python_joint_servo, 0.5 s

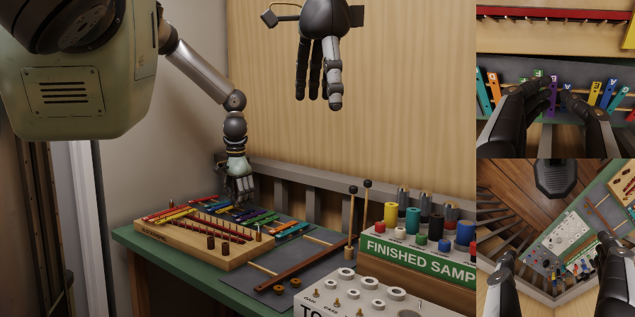R joints 132 18 -104 117 -71 35 99, 410 -33 466, 0 0 -100, 0 100 0, 126, tips 0 -75 145, 23 74 147, 0 74 147, -23 74 147. L joints 75 92 -118 96 -47 -4 44, 290 594 82, 0 0 -100, -67 75 0, 12, tips 0 16 145, 23 -15 147, 0 -14 146, -23 -14 147. Torso joints 913. Base. Camera 251 -706 531, 3 97 -24, 100 -4 -3
right.servo_j([2.297, 0.322, -1.824, 2.041, -1.235, 0.605, 1.735])
right.gripper.move(0.126)
right.move_thumb(0.000, -0.075, 0.145)
right.move_index(0.023, 0.074, 0.147)
right.move_middle(0.000, 0.074, 0.147)
right.move_ring(-0.023, 0.074, 0.147)
left.servo_j([1.315, 1.611, -2.059, 1.673, -0.826, -0.062, 0.764])
left.gripper.move(0.012)
left.move_thumb(0.000, 0.016, 0.145)
left.move_index(0.023, -0.015, 0.147)
left.move_middle(0.000, -0.014, 0.146)
left.move_ring(-0.023, -0.014, 0.147)
torso.move(0.913)
base.move(0.000, 0.000, 0.000)

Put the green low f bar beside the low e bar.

right.servo_j([2.298, 0.324, -1.820, 2.046, -1.235, 0.605, 1.741])
left.servo_j([1.264, 1.398, -2.034, 1.448, -0.799, 0.031, 0.813])
left.move_middle(0.000, -0.014, 0.147)
